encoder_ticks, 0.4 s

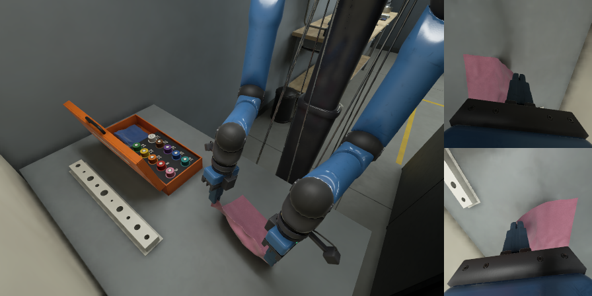R joints -23 5 101 -7 -96 -56, 485 -73 137, 22 -4 -98, -95 20 -22, 2. L joints -8 9 98 1 -95 -94, 530 151 148, 21 -4 -98, 96 -20 21, 1. Torso joints 845. Base. Camera 774 164 701, -58 -44 -69, -63 77 4
1787,2111,3195,1970,961,1406,2,1958,2150,3168,2056,966,979,1,845,0,0,2048

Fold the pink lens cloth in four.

1815,2150,3105,1983,1004,1385,0,1957,2198,3065,2058,1011,981,0,845,0,0,2048
